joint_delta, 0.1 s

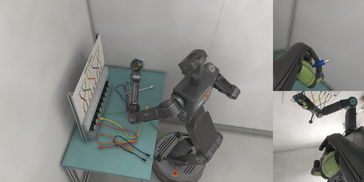R joints -49 21 19 131 -14 75 -102, 200 -234 317, 16 10 98, 32 94 -15, 17, tips 17 24 107, 17 69 108, 6 44 74, -10 40 66, -21 39 59. L joints 45 23 -34 114 48 -56 70, 508 -36 322, 4 -89 -46, -98 5 -19, 2, tips 18 -34 106, 18 -58 108, 7 -45 63, -10 -43 55, -22 -42 50. Torso joints 454. Base. Camera -436 1106 1746, 42 -48 -77, -76 -64 -2

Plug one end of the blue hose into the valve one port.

R500500500500500500500501t500500500i500501500m500500500r500500500l500500500 L520501533503543524504498t501485492i504516490m500500500r500500500l500500501 B500500500
